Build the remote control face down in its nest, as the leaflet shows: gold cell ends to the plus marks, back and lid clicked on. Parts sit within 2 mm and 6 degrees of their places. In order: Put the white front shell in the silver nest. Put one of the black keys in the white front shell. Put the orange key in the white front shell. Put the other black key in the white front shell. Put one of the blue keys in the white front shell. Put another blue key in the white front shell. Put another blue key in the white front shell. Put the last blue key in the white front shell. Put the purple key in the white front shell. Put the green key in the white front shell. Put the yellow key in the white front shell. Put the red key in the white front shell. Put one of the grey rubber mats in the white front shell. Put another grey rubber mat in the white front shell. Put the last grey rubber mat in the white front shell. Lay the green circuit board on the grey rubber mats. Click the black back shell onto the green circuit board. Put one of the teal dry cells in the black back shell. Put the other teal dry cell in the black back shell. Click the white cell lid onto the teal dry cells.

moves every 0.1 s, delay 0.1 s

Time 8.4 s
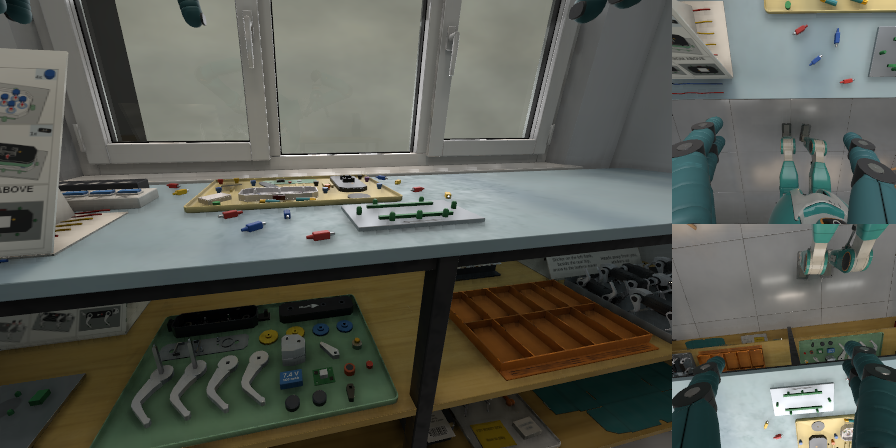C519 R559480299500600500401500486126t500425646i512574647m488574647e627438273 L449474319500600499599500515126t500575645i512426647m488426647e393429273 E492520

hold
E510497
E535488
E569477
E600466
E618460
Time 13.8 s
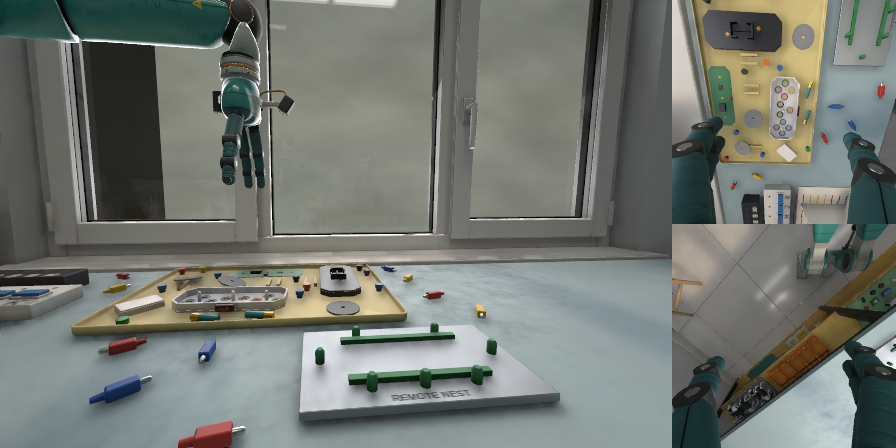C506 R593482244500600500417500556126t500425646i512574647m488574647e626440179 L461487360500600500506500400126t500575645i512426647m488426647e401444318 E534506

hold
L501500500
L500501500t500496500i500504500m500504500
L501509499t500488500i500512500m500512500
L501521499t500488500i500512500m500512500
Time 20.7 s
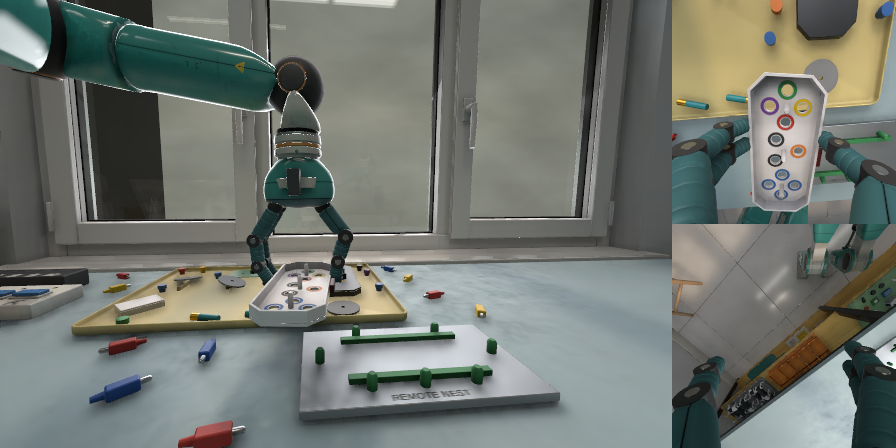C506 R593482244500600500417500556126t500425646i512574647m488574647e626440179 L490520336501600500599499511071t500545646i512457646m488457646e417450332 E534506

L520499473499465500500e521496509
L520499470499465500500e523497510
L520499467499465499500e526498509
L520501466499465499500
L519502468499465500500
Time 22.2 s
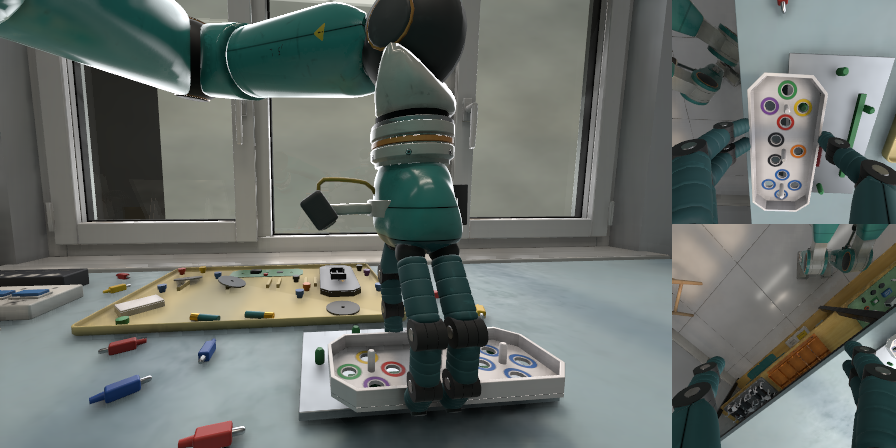C506 R593482244500600500417500556126t500425646i512574647m488574647e626440179 L515526303501600501489499599071t500545646i512457646m488457646e453452342 E534506

hold
L499500501
L499501510
L498502521500499499500
L497502528
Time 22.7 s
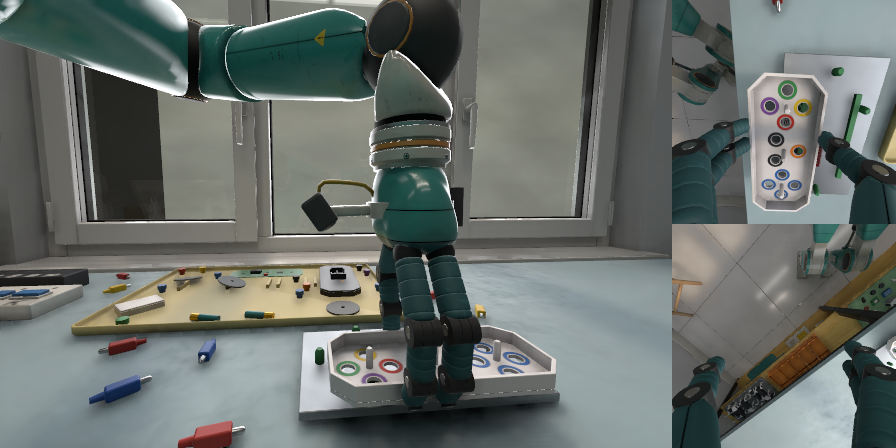C506 R593482244500600500417500556126t500425646i512574647m488574647e626440179 L515527306501600501489499599071t500545646i512457646m488457646e452452342 E534506

L497502530
L498503527
L498504521
L499506512
L499507504
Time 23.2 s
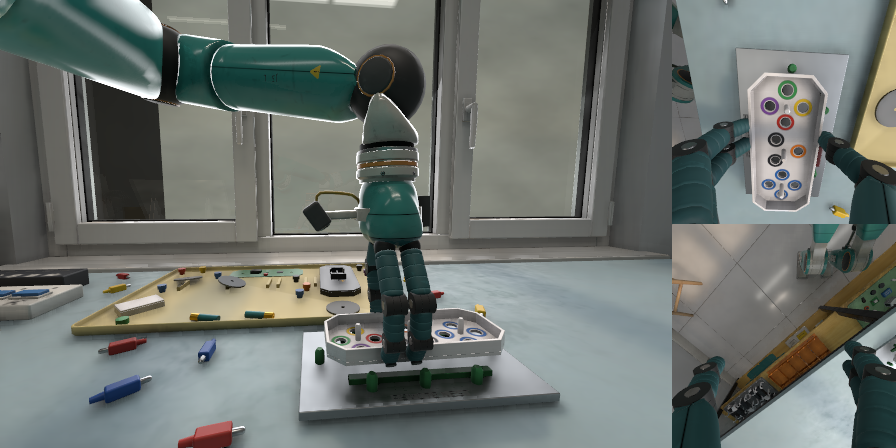C506 R593482244500600500417500556126t500425646i512574647m488574647e626440179 L513528319502600501488500599071t500545646i512457646m488457646e443453341 E534506

L500506501
L500505500
L500505500
L500505500t500489499i500509500m500509500
L500503500t500496500i500503500m500503500
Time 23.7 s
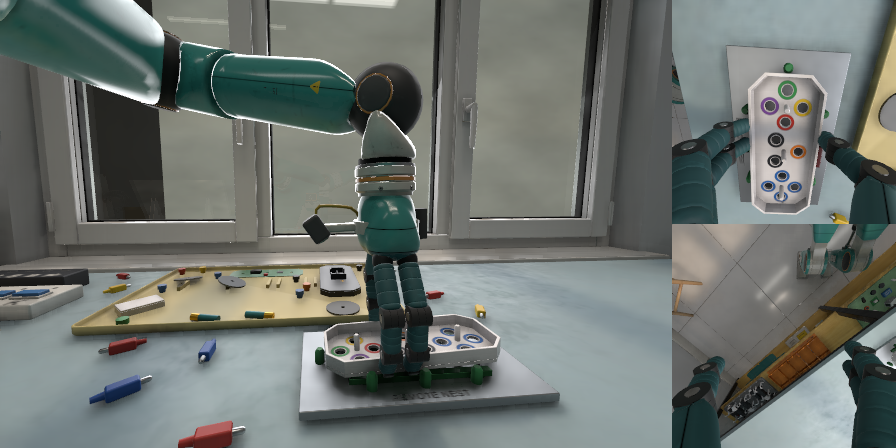C506 R593482244500600500417500556126t500425646i512574647m488574647e626440179 L513532319502600501488499599071t500545646i512457646m488457646e443455342 E534506

Lt500501500i500499500m500499500
Lt500502500i500498500m500498500
Lt500503500i500497500m500497500
Lt500504500i500496500m500496500
Lt500504500i500496500m500496500
Lt500502500
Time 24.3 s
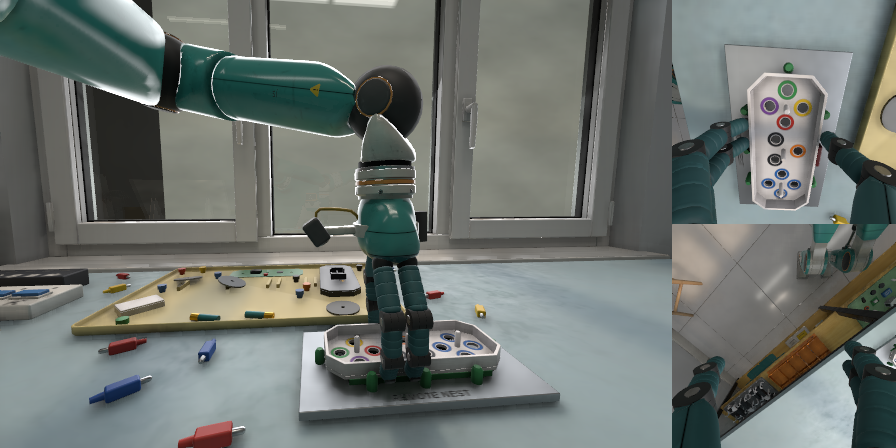C506 R593482244500600500417500556126t500425646i512574647m488574647e626440179 L513532319502600501488499599082t500551646i512452647m488452647e443455342 E534506

Li500498500
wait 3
L500489501
L499479504500500501500t500495500i500504500m500504500
L492476517498503504500t500487500i500512500m500512500e490485496
L485479533496505507500i500512500m500512500
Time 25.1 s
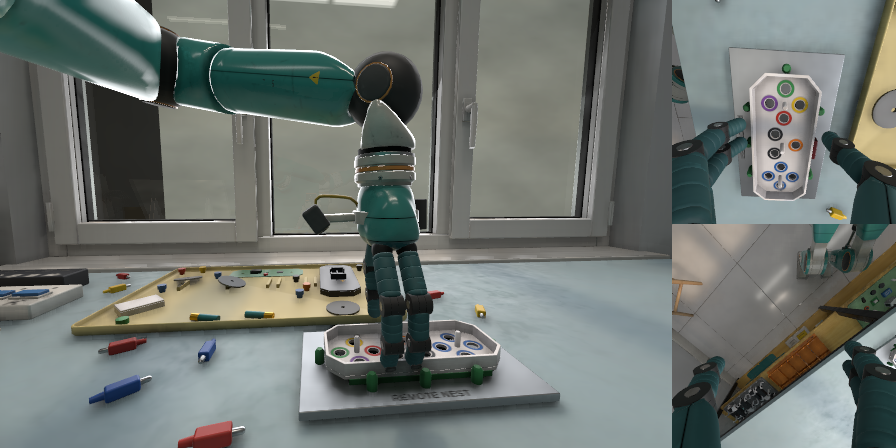C506 R593482244500600500417500556126t500425646i512574647m488574647e626440179 L513528320501600501488499599081t500550646i512451647m488452647e442453341 E534506

L479485546495507509500i500512500m500512500
L474492553494508511500t500492500i500512500m500512500
L472498556494509512500t500489500i500512500m500512500
L472501557495509512500t500488500i500512500m500512500
L472502558496509513500t500488500i500511500m500511500
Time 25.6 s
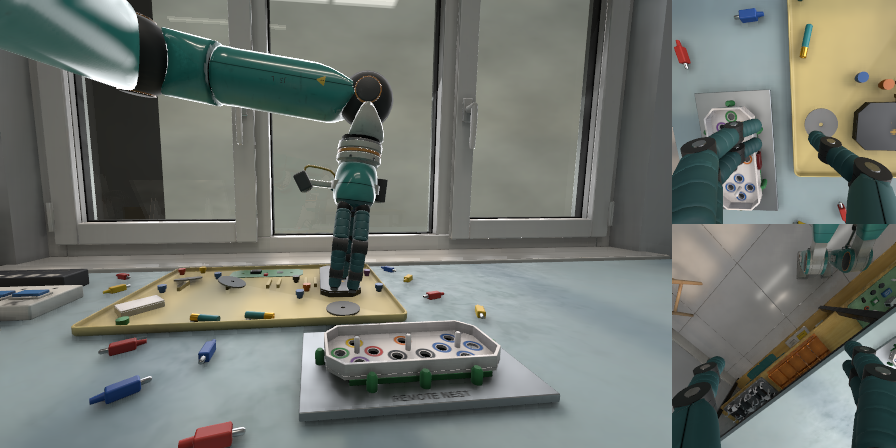C506 R593482243500600500417500556126t500425646i512574647m488574647e626440179 L499521346482598490502511599043t500532646i512471647m488472647e437452340 E534506

L472503557496509513500t500494500i500505500m500505500e518503504
L473504556496509512500t500494500i500505500m500504500
L473505556497508512500t500497499i500503499m500503499
L475511551498508512500t500493498i500506499m500506499
L478516545498508511500t500497499i500502499m500502499
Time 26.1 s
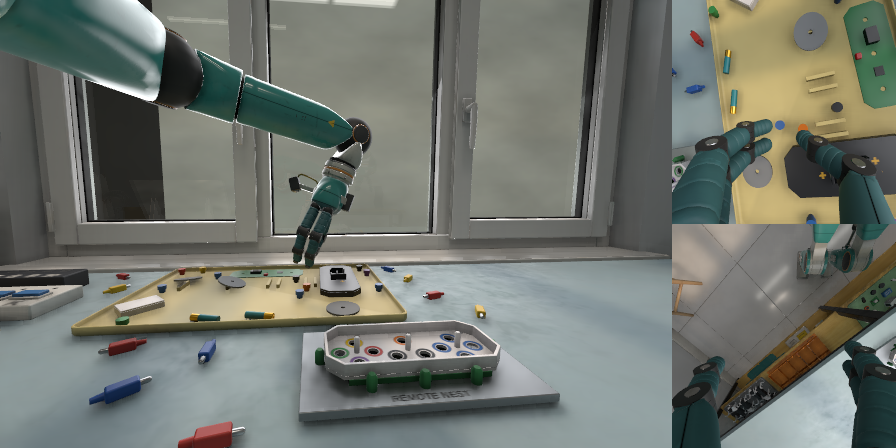C506 R593482243500600500417500556126t500425646i512574647m488574647e626440179 L485522373463591485512521597024t500521646i512480647m488480647e445455342 E534506

L485518532499506509500t500494499i500504499m500504499
L491518519500504506500t500502501i500498501m500498501
L497512509i500498501m500498501
hold
L501500500501501500500
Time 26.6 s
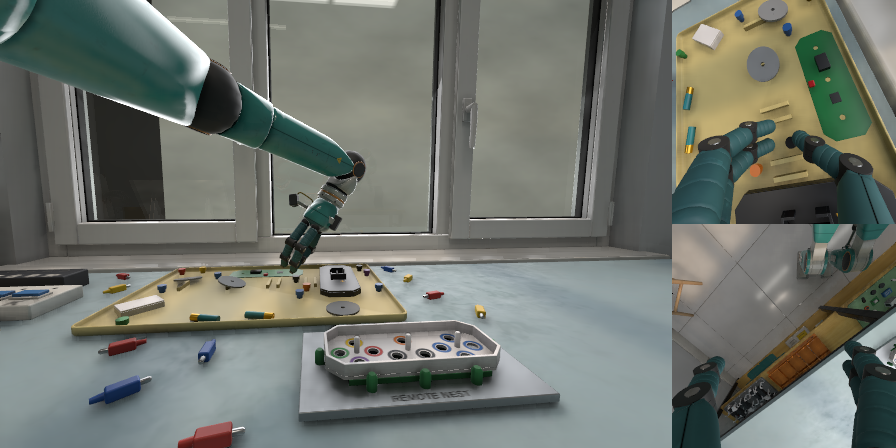C506 R593482244500600500417500556126t500425646i512574647m488574647e626440179 L477529387450585485517527595019t500518645i512482646m488482646e456463343 E534506

hold
L500500500
L500501500
L501506502
L502511504
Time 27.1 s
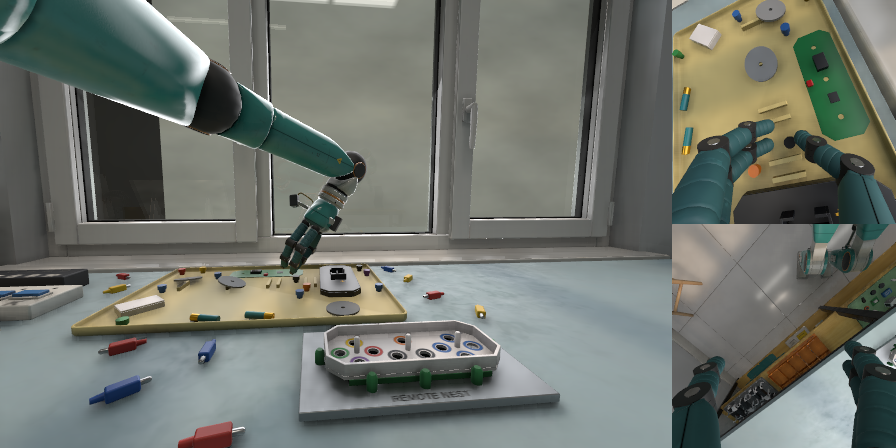C506 R593482244500600500417500556126t500425646i512574647m488574647e626440179 L477530387450586486518526595021t500520645i512481647m488481647e456462343 E534506

L502512503
L501509502
L501505501
hold
hold
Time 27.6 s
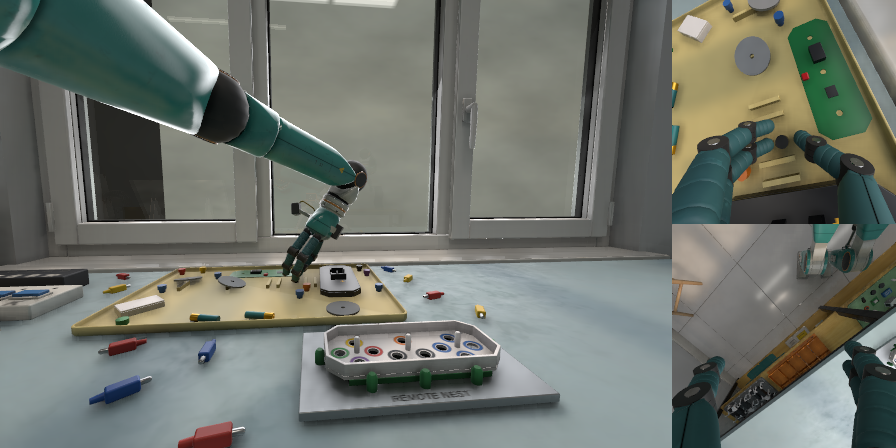C506 R593482243500600500417500556126t500425646i512574647m488574647e626440179 L478534389450585486518526595021t500519645i512481647m488481647e458465343 E534506

Lt500497501i500504500m500504500
Li500505500m500505500
Lt500496500i500505500m500505500
L500502499500500500500t500498500i500501500m500501500
Lt500495498i500503499m500503499
Lt500495499i500503499m500503499
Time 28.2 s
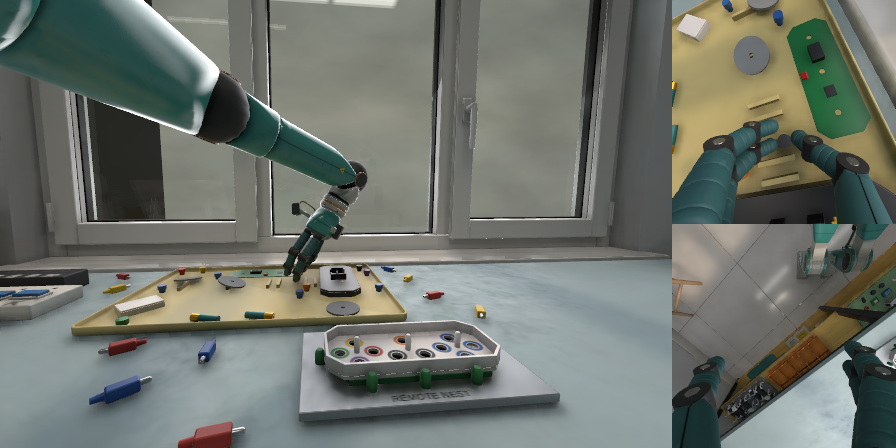C506 R593482244500600500417500556126t500425646i512574647m488574647e626440179 L478534389450586487518525595013t500516645i512486647m488486647e458465343 E534506

hold
Lt500499500i500501500
Lt500499500i500501500m500503499
Lm500504499
hold
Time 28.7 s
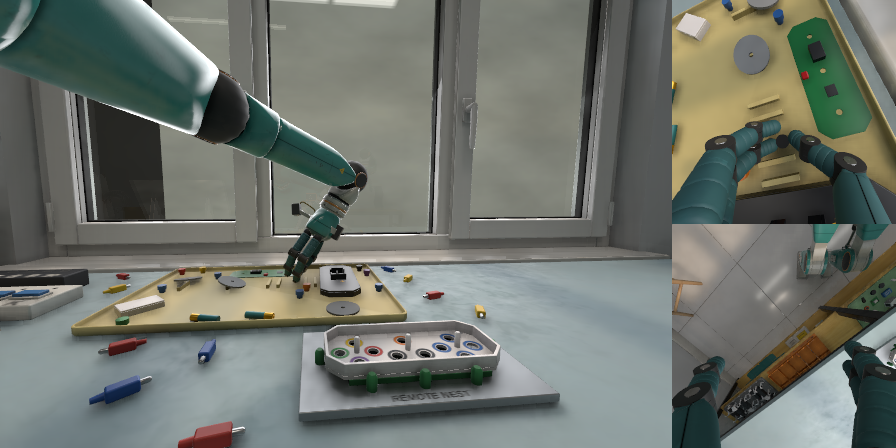C506 R593482244500600500417500556126t500425646i512574647m488574647e626440179 L478534389450586487518525595009t500513645i512489646m488486646e458465343 E534506

L500499500t500498499
L500493500
L500487500
L500485500
L500486500
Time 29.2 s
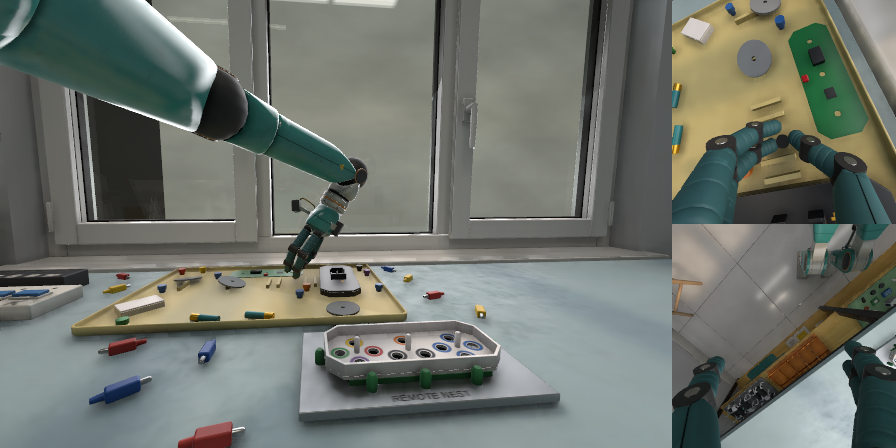C506 R593482243500600500417500556126t500425646i512574647m488574647e626440179 L478532389450586487518525595008t500513645i512489646m488487647e458464343 E534506

L500491500
hold
hold
L504496491500498500500
L510491480501495500500
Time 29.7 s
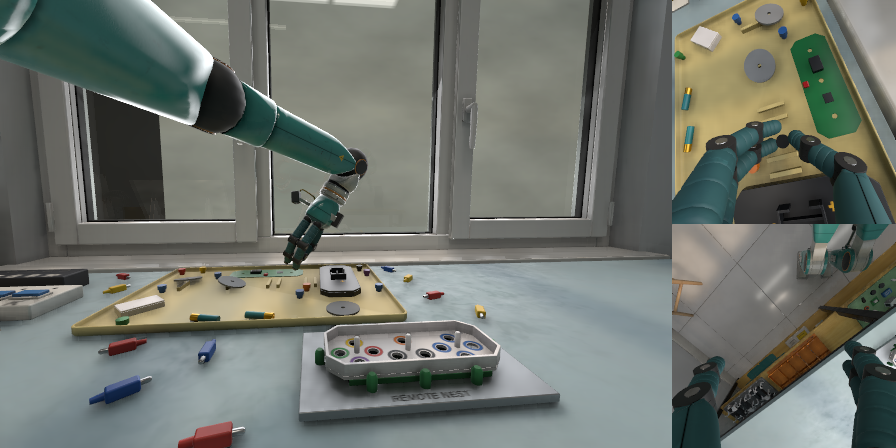C506 R593482244500600500417500556126t500425646i512574647m488574647e626440179 L478528389450586487518525595008t500513645i512489646m488487647e457462343 E534506

L517487468502492500500
L522487458501490500500
L525490450501488499500
L527494445501487500500e497490499
L528496444501486500500
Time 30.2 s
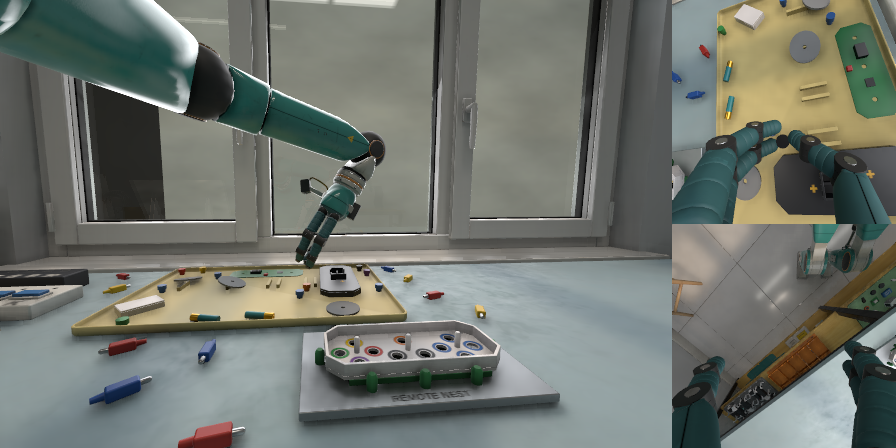C506 R593482244500600500417500556126t500425646i512574647m488574647e626440179 L489522368453586481502522598008t500513645i512489646m488487647e453456343 E534506

L529498444501486500500
L529498443501486500500i500501500m500504499
L529499443501486500500t500497499m500505498
L529501444501487500500
L528505445501487501500e520500499
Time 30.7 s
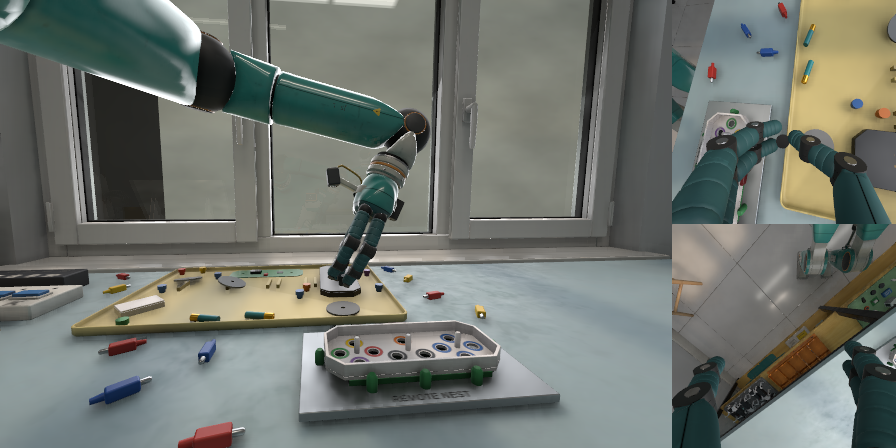C506 R593482243500600500417500556126t500425646i512574647m488574647e626440179 L503521341457587475480518596008t500513645i512490646m488487647e456455342 E534506

L525510452501488501500e519502499
L519514462500490500500e516507499
L512517476500493500500e510510500
L506517489t500498500m500504499e506508500
L501513496i500499500m500503499e504506500
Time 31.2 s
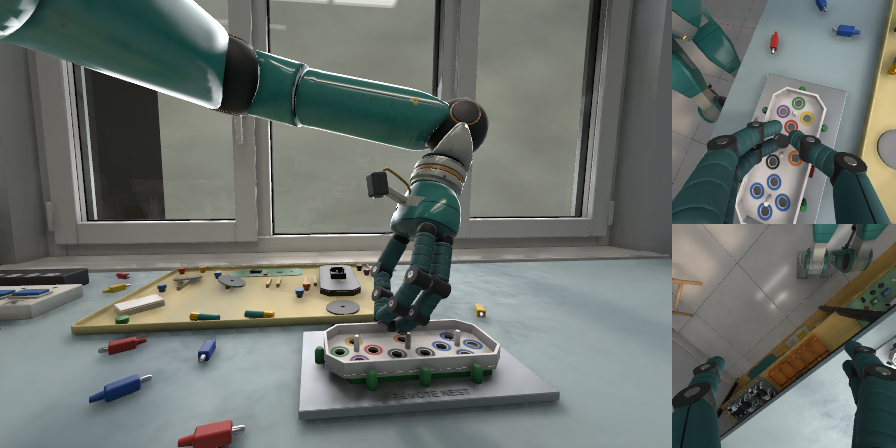C506 R593481244500600500417500556126t500425646i512574647m488574647e626440179 L515526319461587470463515591008t500513645i512490646m488487646e465457342 E534506

hold
hold
hold
L501501500
L501502499
L501503499
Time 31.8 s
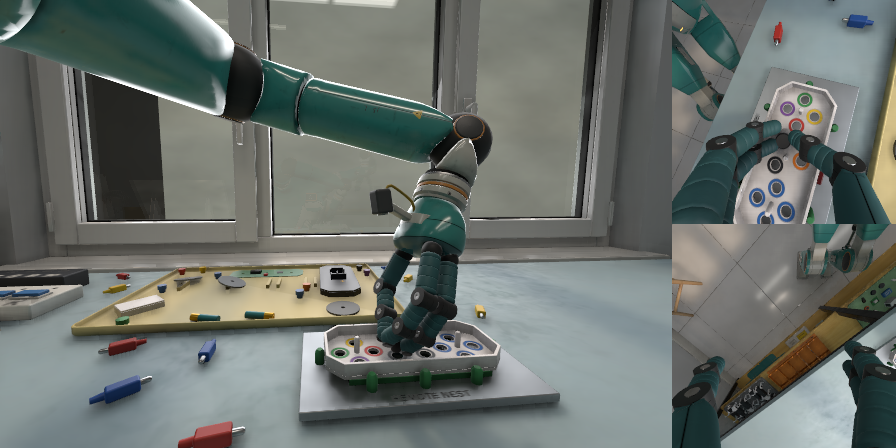C506 R593482244500600500417500556126t500425646i512574647m488574647e626440179 L515530318461587469462516591008t500513645i512489646m488487647e466459342 E534506

L500503500
L500502500
L500502500t500499499m500503499
Lt500499500m500501500
Lt500501500i500499500m500499500
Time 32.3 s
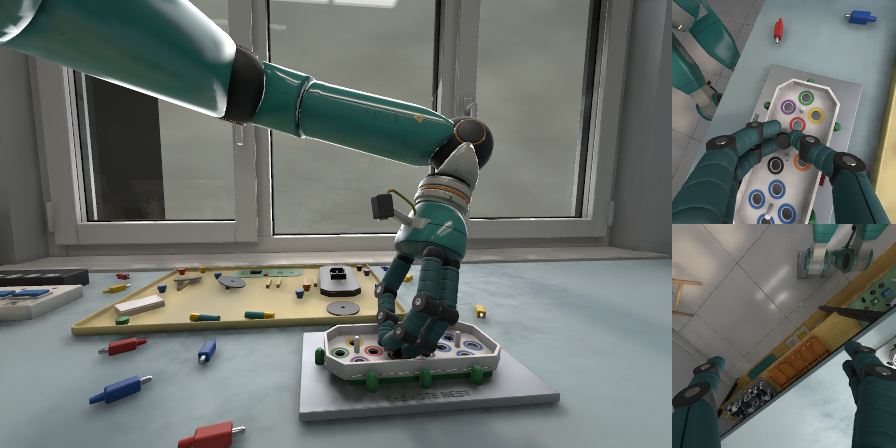C506 R593482244500600500417500556126t500425646i512574647m488574647e626440179 L515531317461587469462516591008t500513645i512489646m488487646e467459342 E534506

Lt500502500i500497500m500497500
Lt500503500i500496500m500496500
hold
Lt500503500
hold
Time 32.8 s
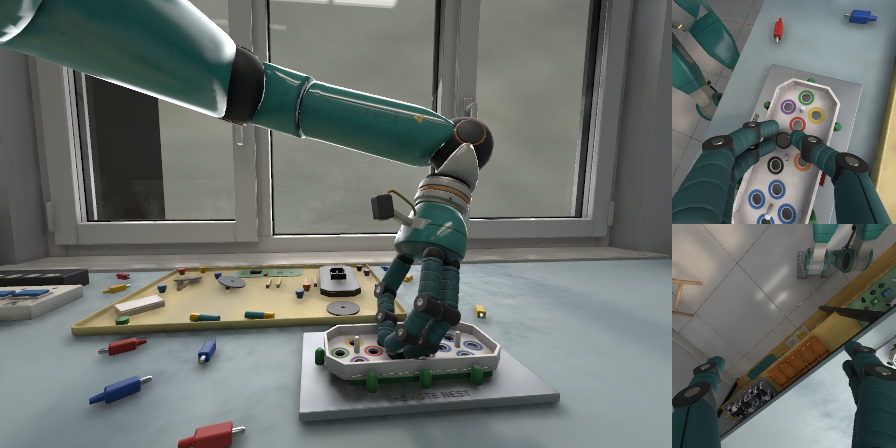C506 R593482244500600500417500556126t500425646i512574647m488574647e626440179 L515531317461587469462516591013t500515645i512486646m488484646e467460342 E534506

hold
Lt500503501
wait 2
L500495500t500503501
L500490500
L500488500t500501500
L499490500t500499500i500499501
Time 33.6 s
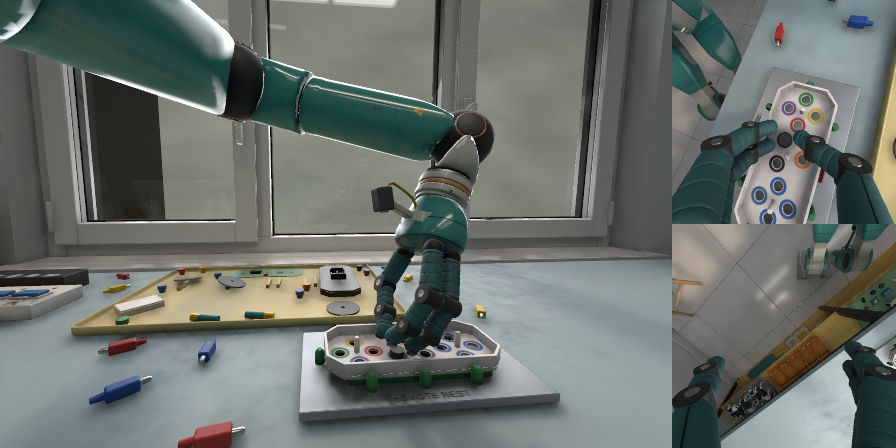C506 R593482244500600500417500556126t500425646i512574647m488574647e626440179 L515528317461587469462515591018t500519646i512485646m488483646e466459342 E534506

L500494500
L500498500i500499501
Li500499500
L500500500
L500499501
L497494507500504500500
L492488516499510499500
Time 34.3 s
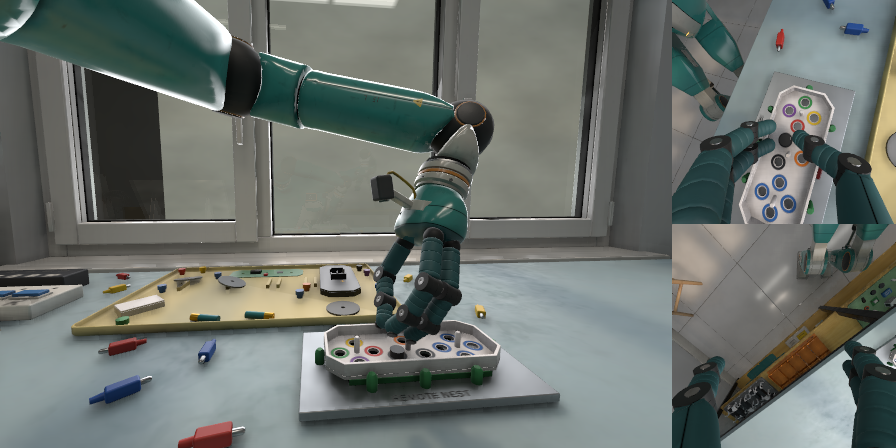C506 R593482244500600500417500556126t500425646i512574647m488574647e626440179 L515526318461587469462516591018t500518646i512483647m488483646e466457342 E534506

L486486527499519499500
L481488537498526500500
L477494545498530500500
L474499550498532500500e486488499
L472501553498534500500e484487499
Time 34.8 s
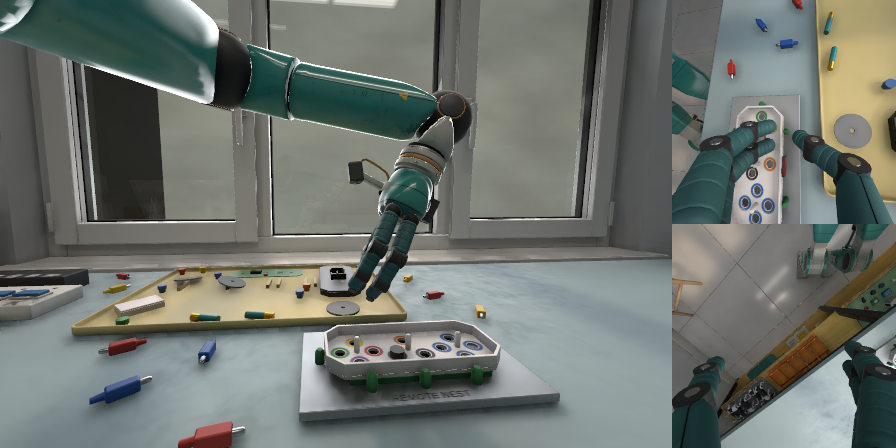C506 R593482244500600500417500556126t500425646i512574647m488574647e626440179 L507520334453587482497519598018t500518646i512483647m488483646e461455342 E534506

L472501553498534500500e481494500
L472504552498534501500e479498500
L473507551499533501500
L476511545499530501500
L480515537499526501500
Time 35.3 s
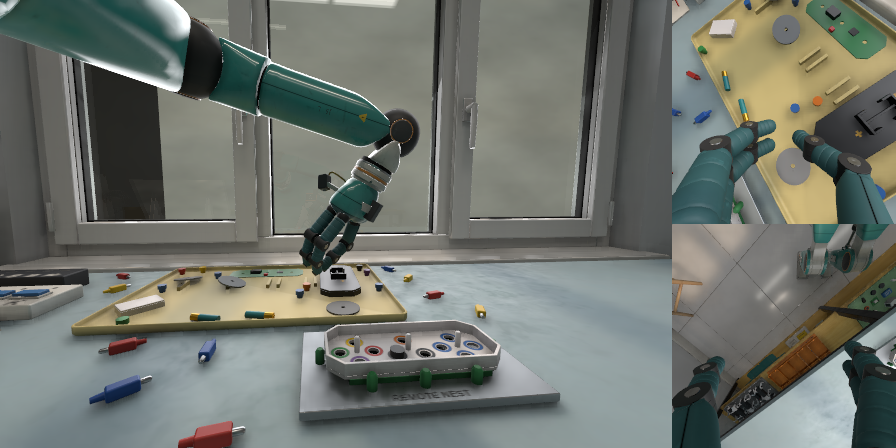C506 R593482244500600500417500556126t500425646i512574647m488574647e626440179 L491522362450586508553524581018t500518646i512483647m488483646e450451342 E534506

L486518525499519501500
L492517514500512501500
L497511506
hold
hold
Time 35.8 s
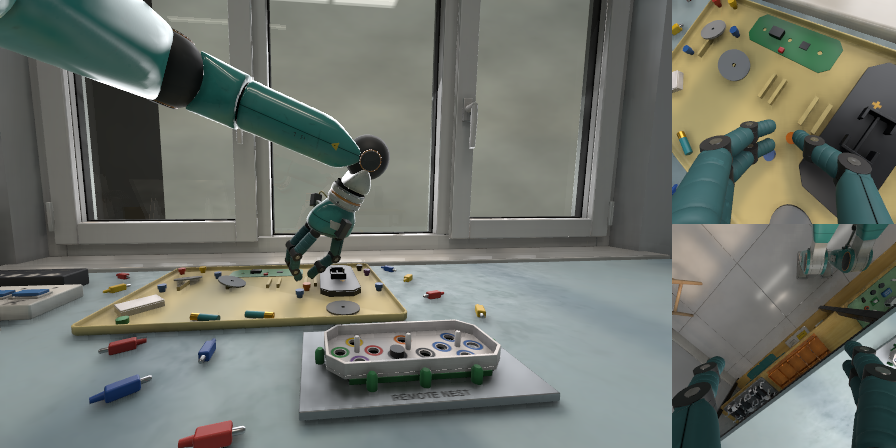C506 R593482244500600500417500556126t500425646i512574647m488574647e626440179 L484529374453586521574526561018t500518646i512483647m488483646e445454342 E534506

hold
hold
L501499500500506500500
L501499500500514500500
L500498499500521500500
L500498499500526500500
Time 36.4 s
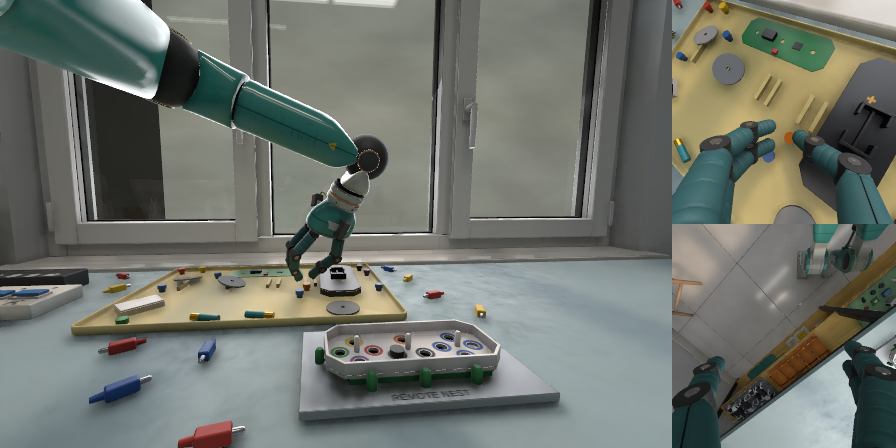C506 R593482244500600500417500556126t500425646i512574647m488574647e626440179 L485529374455586526580526554018t500518646i512483647m488483646e443454341 E534506

L500498499500531499500
L500498499500534499500e473491492
L500498498500535500500
L500498499500536500500
L499499500500535500500
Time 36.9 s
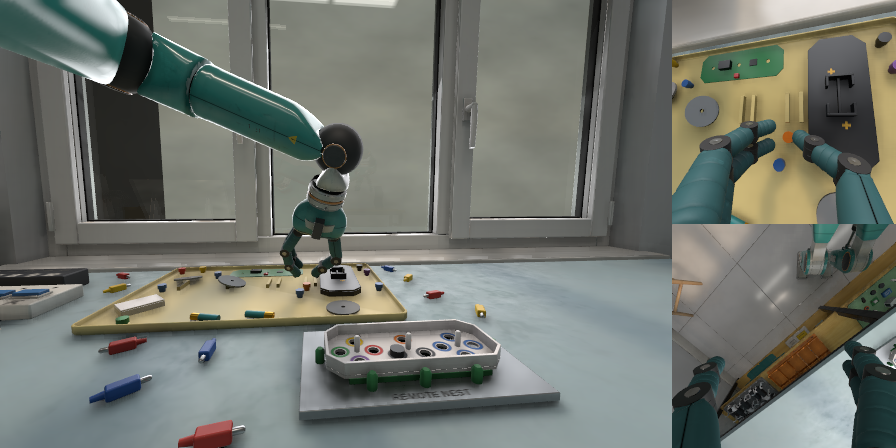C506 R593482243500600500417500556126t500425646i512574647m488574647e626440179 L485528374477586546597525502018t500518646i512483647m488483646e430450338 E534506

L499498500500534499500
L500499500500532499500
L499499500501529500500
L500502500501521500500
L500505500500513500500
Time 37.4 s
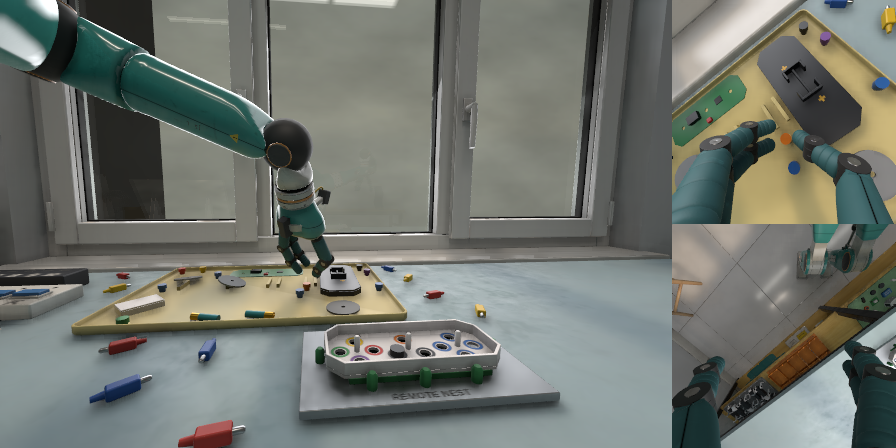C506 R593481244500600500417500556126t500425646i512574647m488574647e626440179 L486528375507586551580525446018t500518646i512483647m488483646e414450330 E534506

L500504501499507500500
L500501501
hold
hold
L500506500501499500500
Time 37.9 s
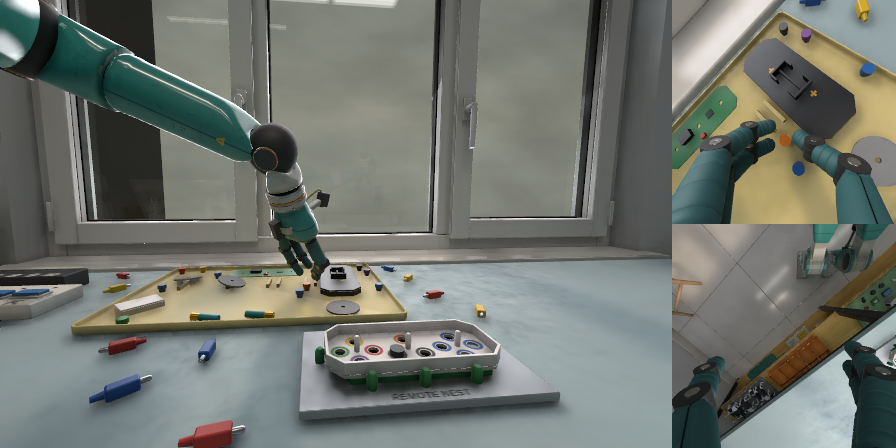C506 R593481244500600500417500556126t500425646i512574647m488574647e626440179 L486529375514586549573525436018t500518646i512483647m488483646e411450329 E534506

L499512500
L499513500
L500509500
L500505500
hold
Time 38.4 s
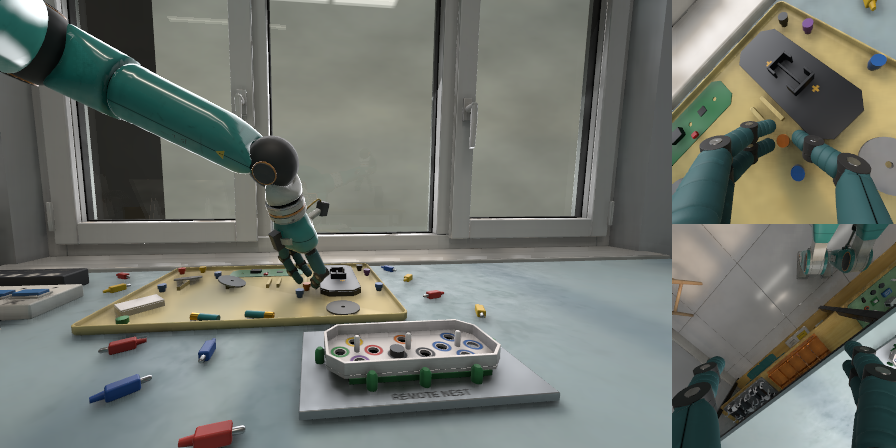C506 R593481244500600500417500556126t500425646i512574647m488574647e626440179 L486533375513585550573526437016t500517645i512483647m488483646e412451330 E534506

hold
Lt500496500i500504500m500504500
Li500505500
Lm500505500
Lt500497499i500503499m500502499
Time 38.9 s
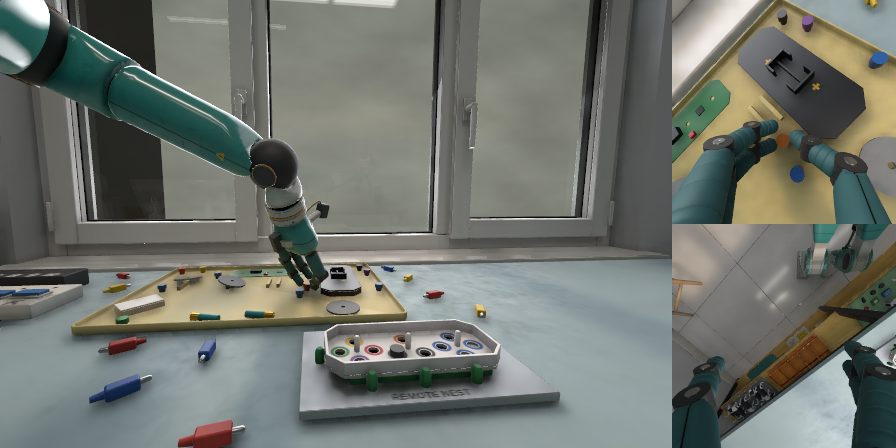C506 R593481244500600500417500556126t500425646i512574647m488574647e626440179 L486534375513585550573526437011t500514646i512487647m488486647e413451330 E534506

Lt500495498i500502499m500503499
Li500503499m500503499
Lm500504499
Lt500497499
hold
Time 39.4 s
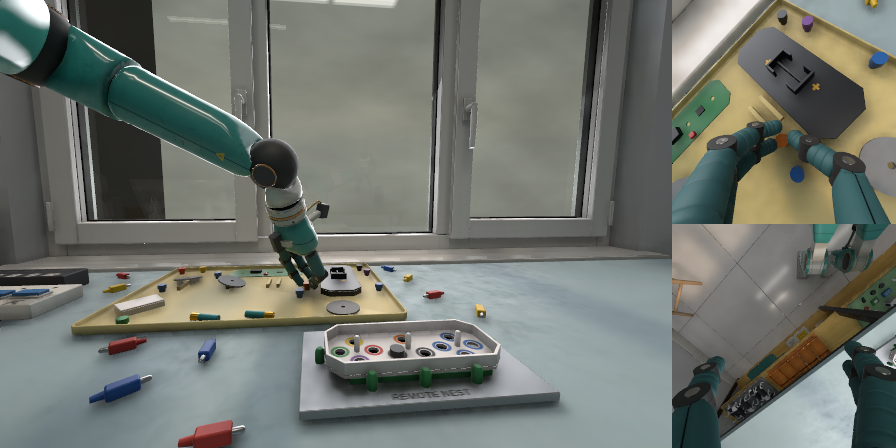C506 R593481244500600500417500556126t500425646i512574647m488574647e626440179 L486534375513585550573526437007t500512645i512491645m488486647e413451330 E534506

L500499500
L500494500
L500487500
L500485500e496492496
L500486500
L500492500
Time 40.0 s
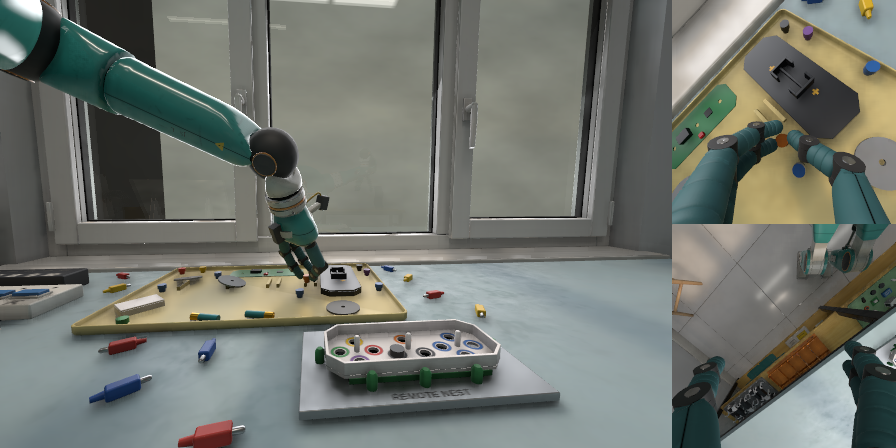C506 R593481244500600500417500556126t500425646i512574647m488574647e626440179 L485530375513585550573526437007t500512645i512491645m488486647e412450329 E534506

L500498500
hold
hold
L506494493500499500500
L513489484500498500500
L525485476500497500500
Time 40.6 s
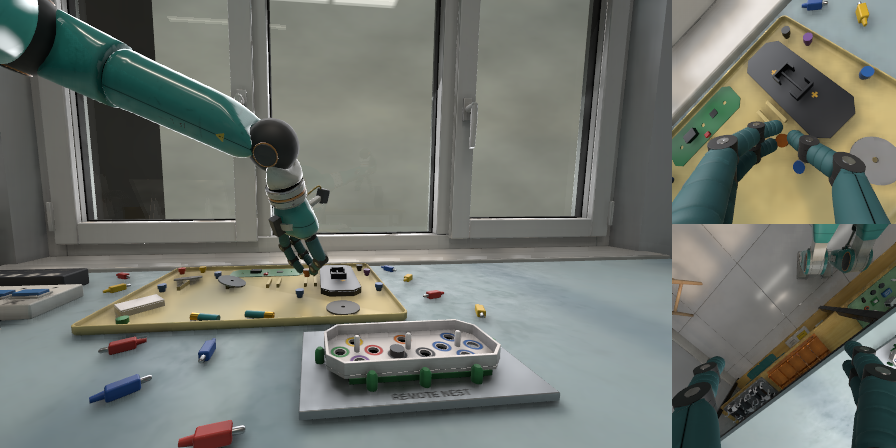C506 R593481244500600500417500556126t500425646i512574647m488574647e626440179 L486527374513585550574526437007t500512645i512491645m488486647e412449329 E534506

L535486472500496500500
L544490469500496500500e545496520
L546495465500495501500e556494520
L537497455500495501500
L525498446500496500500
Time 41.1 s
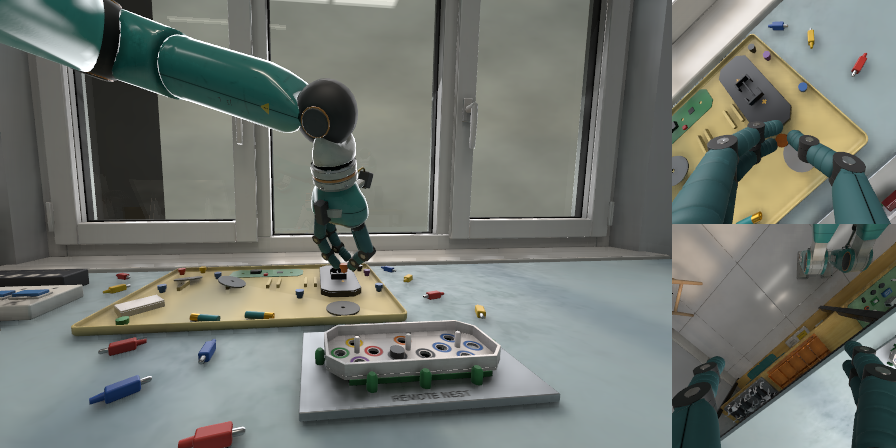C506 R593482244500600500417500556126t500425646i512574647m488574647e626440179 L508521356508585552578526444007t500512645i512491645m488486647e436447338 E534506

L517499442500497500500
L514503443499497500500
L515510452499496500500e552504502
L516515464t500498500m500505498
L512518479500498501500
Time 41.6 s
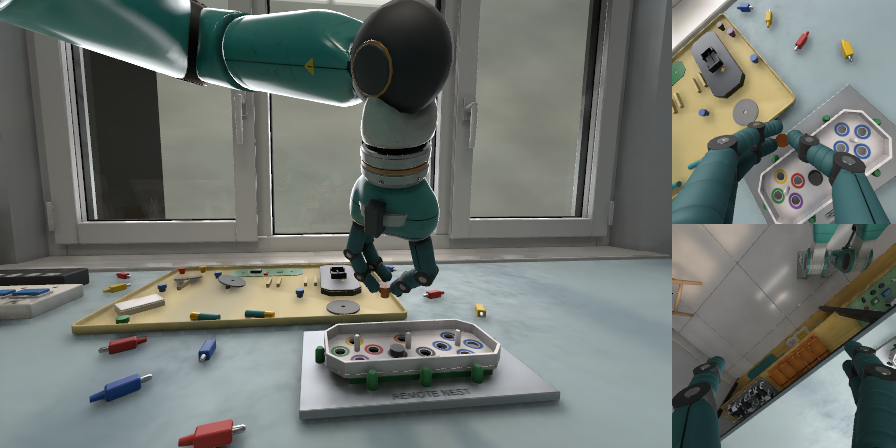C506 R593481244500600500417500556126t500425646i512574647m488574647e626440179 L517522330506585552582526448007t500512645i512491645m488486647e456447341 E534506

L506518490
L502512497499499500500
Li500499500m500504499
Lt500498499m500503499
hold
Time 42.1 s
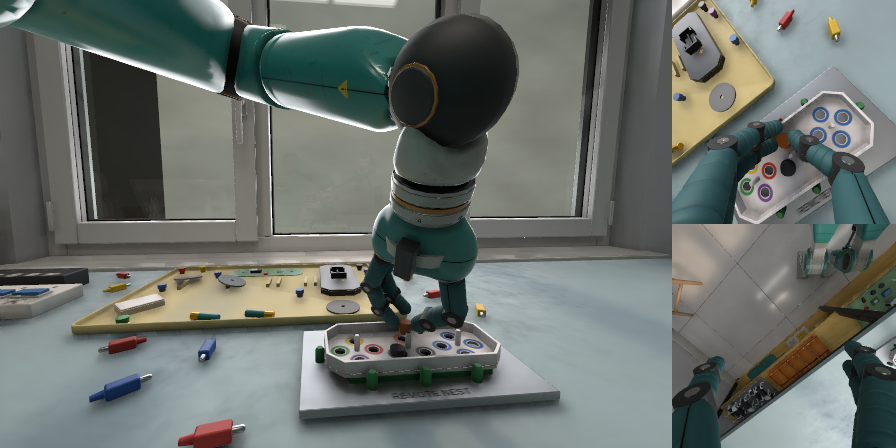C506 R593481244500600500417500556126t500425646i512574647m488574647e626440179 L520528325504585552583527450007t500513646i512491645m488487646e467452341 E534506

Lt500499500i500499501m500502500
L499502500m500503499
L498504499t500498499
L498505499
L499504500
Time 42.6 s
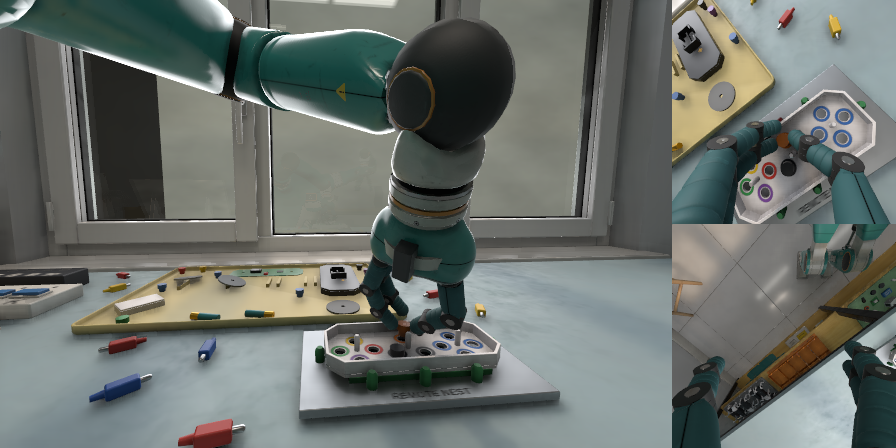C506 R593481244500600500417500556126t500425646i512574647m488574647e626440179 L520529325504585552583527450008t500513646i512489646m488486646e466452341 E534506

L500503500
Lt500499500m500502500
L500501500m500501500
Lt500501500i500499500m500499500
Lt500503500i500497500m500498499
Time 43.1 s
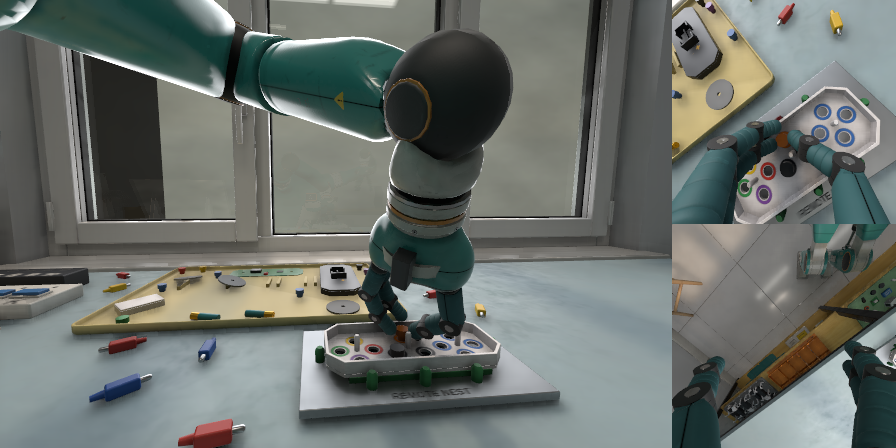C506 R593481244500600500417500556126t500425646i512574647m488574647e626440179 L520530324504585552583527450008t500512645i512489646m488486647e467453341 E534506

Lt500505500i500496500m500497499
Li500496500
Lt500505501m500498500
Lm500501500
Lt500505501
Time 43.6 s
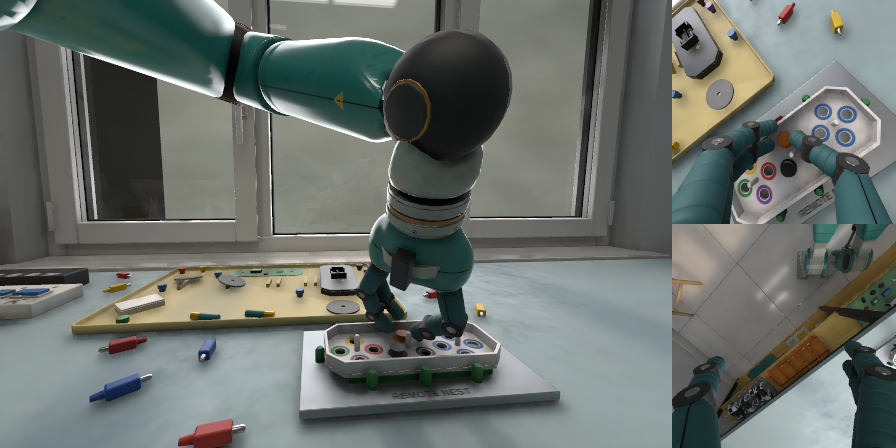C506 R593481244500600500417500556126t500425646i512574647m488574647e626440179 L520530325504585552583527450014t500515644i512485646m488484646e467453341 E534506

hold
Lt500505502
Lt500505502
Lt500505502
L501500500t500509502i500497500m500497500
L501491501
L500482505500501500500t500509502i500497500
L499478519499504500500t500502500
L498480535497508500500t500497499e457482499
